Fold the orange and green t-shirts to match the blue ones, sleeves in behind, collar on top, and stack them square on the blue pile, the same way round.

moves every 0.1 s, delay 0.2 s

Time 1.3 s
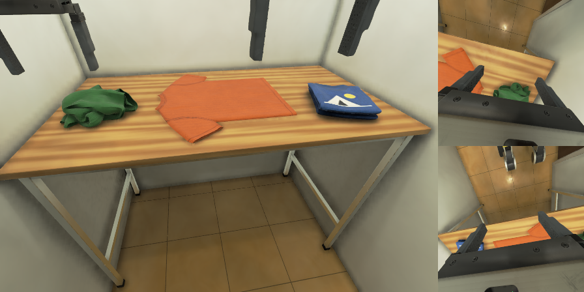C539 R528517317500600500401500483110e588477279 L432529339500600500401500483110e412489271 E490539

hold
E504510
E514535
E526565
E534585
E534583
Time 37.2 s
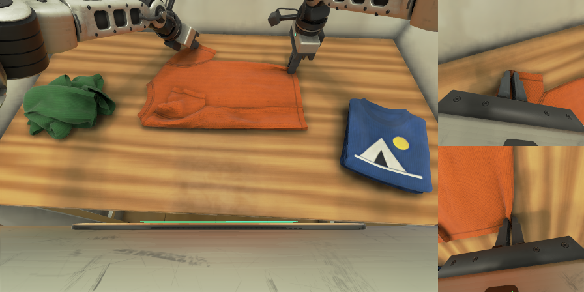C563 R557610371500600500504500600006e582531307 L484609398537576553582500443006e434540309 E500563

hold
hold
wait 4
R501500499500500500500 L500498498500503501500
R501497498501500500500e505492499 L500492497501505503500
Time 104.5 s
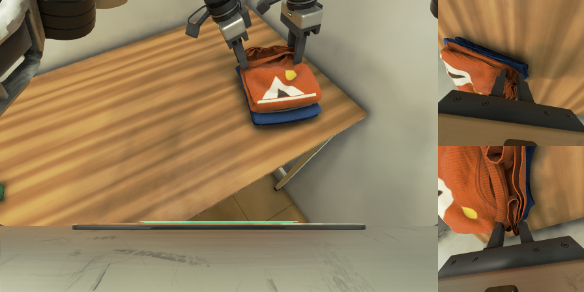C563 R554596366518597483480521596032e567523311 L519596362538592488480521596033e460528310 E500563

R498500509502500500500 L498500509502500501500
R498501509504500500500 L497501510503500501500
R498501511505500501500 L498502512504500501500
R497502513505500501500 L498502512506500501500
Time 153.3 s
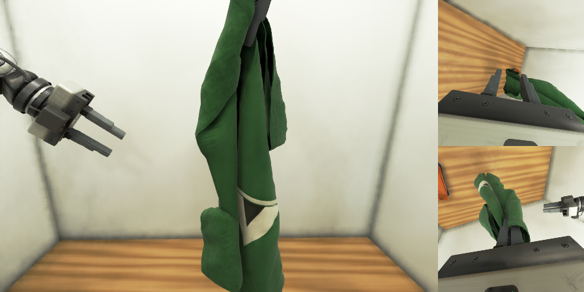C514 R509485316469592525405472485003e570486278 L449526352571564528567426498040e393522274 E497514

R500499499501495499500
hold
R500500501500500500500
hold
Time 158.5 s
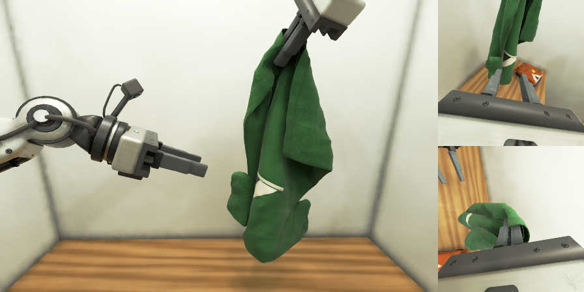C514 R529485348467567566494428570003e592492274 L496531332589537526528499404040e393536278 E497514

L500500500
hold
hold
hold
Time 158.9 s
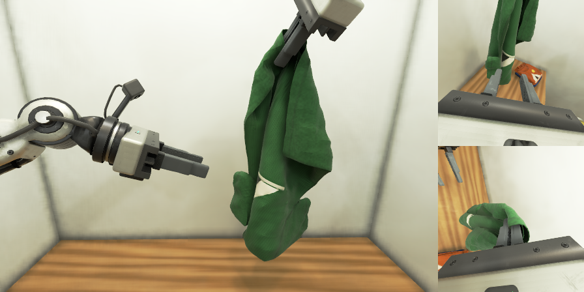C514 R529486348467567567495428570003e592491273 L496531332589537526528500404040e393536278 E497514

hold
hold
hold
hold
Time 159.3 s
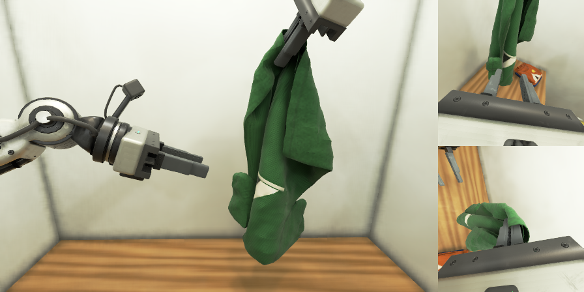C514 R529486348467567567495428570003e592491273 L496531332589537526528500404040e393536278 E497514

hold
hold
hold
hold
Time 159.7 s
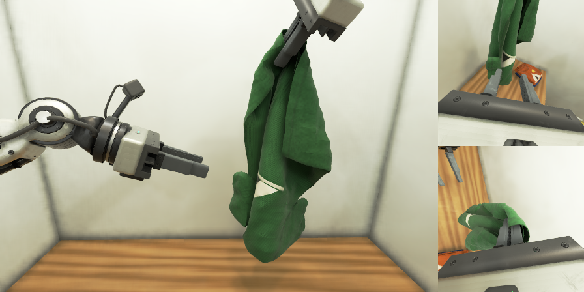C514 R529486348467567567495428570003e592491273 L496531332589537526528500404040e393536278 E497514

hold
hold
hold
hold
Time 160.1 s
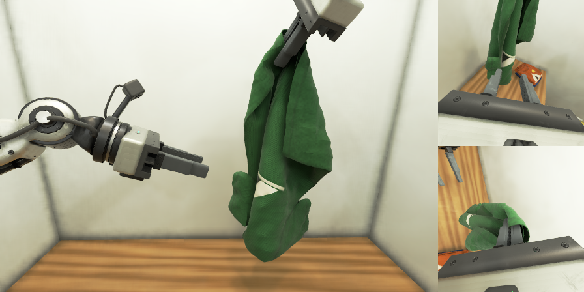C514 R529486348467567567495429570003e592491273 L496531332589537526528500404040e393536278 E497514

hold
hold
hold
hold
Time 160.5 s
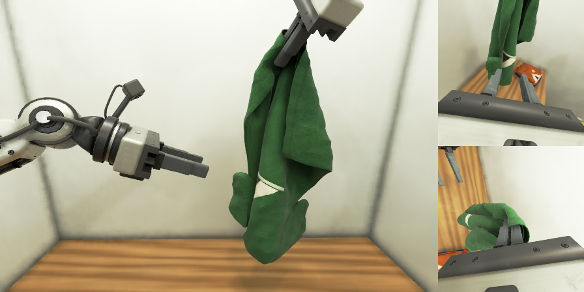C514 R529486348467567567495428570003e592491273 L496531332589537526528500404040e393536278 E497514

hold
hold
hold
hold
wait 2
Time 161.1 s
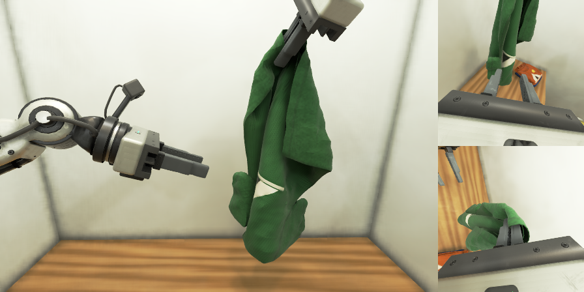C514 R529486348467567567495428570003e592491273 L496531332589537526528500404040e393536278 E497514

hold
hold
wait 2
L507501496500499499500
L514502493501498498503
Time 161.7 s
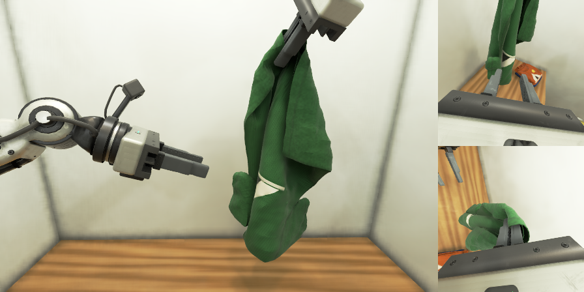C514 R529486348467567567495428570003e592491273 L496531332589537526528500404040e393536278 E497514

L519503491502497497500
L521504492501497496500
L523505492501497496500
L525505493502496496504
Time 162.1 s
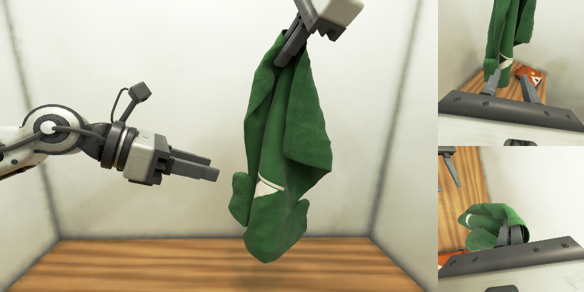C514 R529486348467567567495428570003e592491273 L502532329589534529531500405043e394535279 E497514

L526504494502496495500
L527504496502496495500e512485508
L527504497502496495500
L528503498502497495503
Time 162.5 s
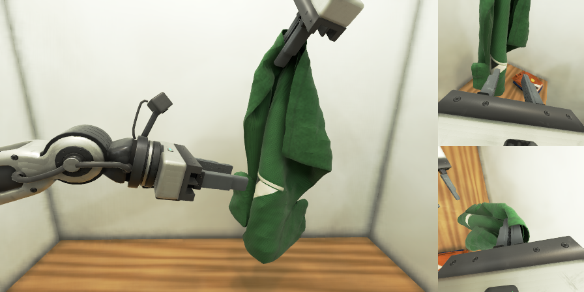C514 R529486348467567567495428570003e592491273 L513534327590527535536500407047e399530282 E497514

L527502500502496495500
L526502502501496495500
L527501506e527516518
L528500511e529505516
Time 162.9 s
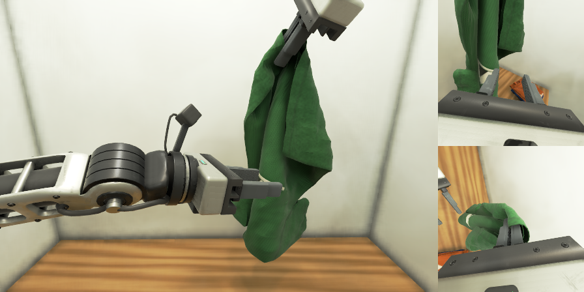C514 R529485348467567567495429570003e592491273 L525535326589520540541500409050e408536290 E497514

L526500514501499499500e526501513
L521501517
L513501518500500500500
L505500517
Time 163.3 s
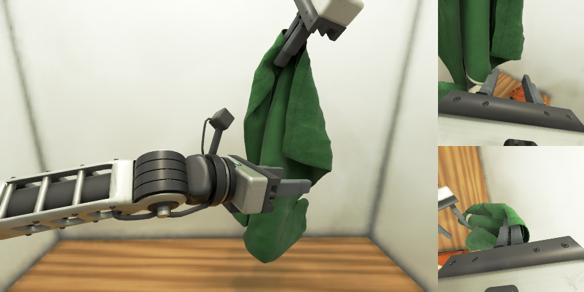C514 R529486348467567567495428570003e592491273 L537535331589517542543500410050e419537295 E497514

L499498517
L497498515
L498499509
L499499503
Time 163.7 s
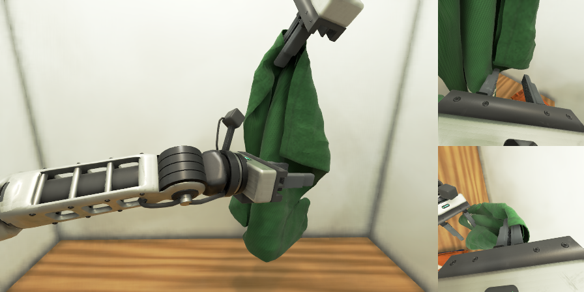C514 R529486348467567567495428570003e592491273 L539535339589517542542500409050e421533296 E497514

hold
hold
hold
hold
